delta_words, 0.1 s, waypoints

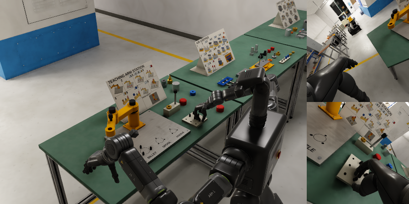R 264 1198 1680, 0 100 0, -73 0 69, 22, tips 15 28 125, 24 65 125, 7 65 125, -10 40 66, -21 39 60. L -210 851 857, 0 100 0, 83 0 -56, 96, tips 15 12 123, 21 -106 124, 4 -106 125, -13 -107 122, -28 -104 102. Base. Camera 1234, -2 53 85, 100 3 0

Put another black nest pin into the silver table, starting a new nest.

R right 0 close 2t500503500i500498500m500498500r500500499l499501499 L right 0 tipaway 0 B500500500
